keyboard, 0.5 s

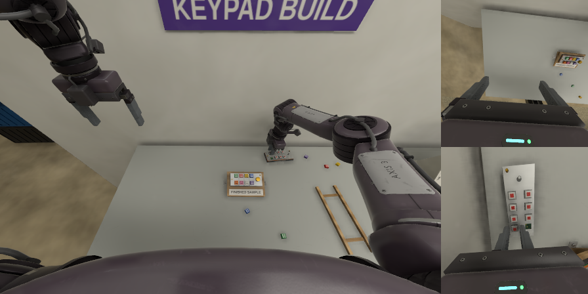R 281 650 489, 0 100 0, 11 0 -99, 22. L -275 263 299, 0 100 0, 100 0 0, 110. Base. Head 0 51. Camera 694, 0 78 62, 100 0 0

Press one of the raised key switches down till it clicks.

R> r4 x12
